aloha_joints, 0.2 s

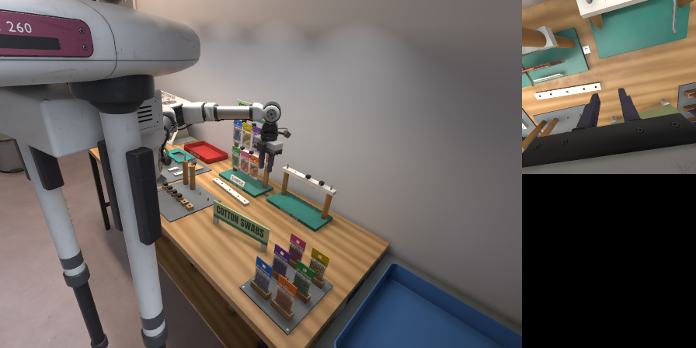R joints -38 91 83 105 87 97 131, 718 -122 972, 0 0 -100, -31 -95 0, 34. Torso joints 657. Base. Camera -124 -494 1404, 81 37 -45, 46 -88 10
[-0.662, 1.595, 1.441, 1.825, 1.515, 1.687, 2.290, 0.31, 0.657, 0.000, 0.000, 0.000]

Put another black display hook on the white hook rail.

[-0.818, 1.572, 1.450, 1.966, 1.523, 1.678, 2.299, 0.31, 0.657, 0.000, 0.000, 0.000]
